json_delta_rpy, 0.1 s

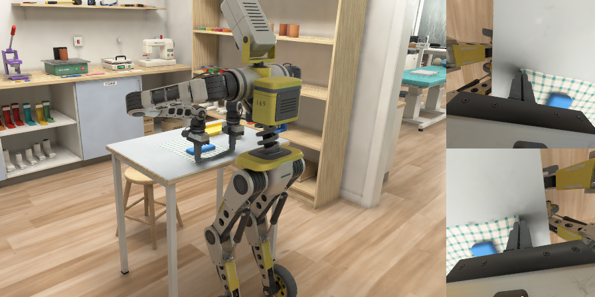R 247 -68 30, 0 0 -100, -100 1 0, 2. L 245 145 29, 0 0 -100, 100 -1 0, 2. Base. Camera -1001 1110 651, 70 -63 -34, -66 -75 3

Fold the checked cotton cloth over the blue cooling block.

{"right": {"grip": 0.00}, "left": {"position": {"x": -0.3, "y": -0.1, "z": 0.4}, "grip": 0.00}}
